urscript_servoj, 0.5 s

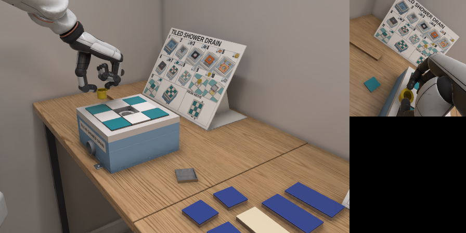R joints 32 -7 123 -35 37 32, 480 -301 150, 2 1 -100, 56 -83 0, 13, tips 25 41 155, 25 88 156, 9 62 94, -14 59 84, -30 58 76. Torso joints 458. Base. Camera -471 -483 492, 91 -4 -41, -3 -100 1
servoj([0.5670, -0.1213, 2.1414, -0.6068, 0.6458, 0.5664])
rq_move(232)
set_thumb([0.025, 0.041, 0.155])
set_index([0.025, 0.088, 0.156])
set_middle([0.009, 0.062, 0.094])
set_ring([-0.014, 0.059, 0.084])
set_little([-0.030, 0.058, 0.076])
set_torso([0.458])
set_base([0.000, 0.000, 0.0000])

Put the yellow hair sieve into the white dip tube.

servoj([0.8122, -0.1281, 2.1386, -0.3453, 0.5767, 0.1749])
rq_move(255)
set_thumb([0.025, 0.044, 0.153])
set_index([0.026, 0.084, 0.155])
set_middle([0.009, 0.062, 0.095])
set_ring([-0.015, 0.060, 0.084])
